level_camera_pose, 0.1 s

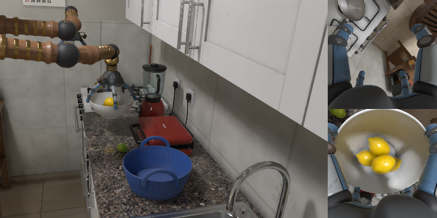R -254 635 1734, 1 100 1, -30 0 95, 195, tips 0 -132 162, 131 0 166, 0 133 165, -132 0 165. L -580 488 2159, 0 100 0, 29 0 -96, 195, tips 0 110 179, 110 0 179, 0 -110 179, -110 0 179. Camera 831, 2 36 93, 100 -7 0
R437659684501600501470500595195t500500500i500500500m500500500r500500500 L355622790500600500529500404195t500500500i500500500m500500500r500500500

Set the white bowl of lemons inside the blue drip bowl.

R439646679500600500466500594195t500528511i452501516m500449517r549501516
